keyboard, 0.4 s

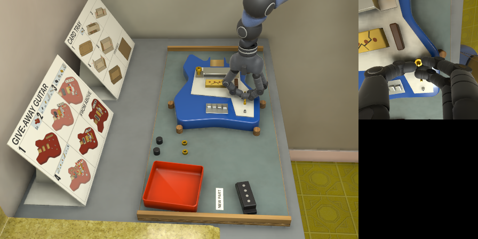R 189 850 1054, 1 100 -1, 94 -1 -33, 2, tips 0 -16 159, 15 15 161, -15 2 156. Base. Camera 911, -3 67 74, 100 5 0

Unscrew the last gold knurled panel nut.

> d4 q38 x2
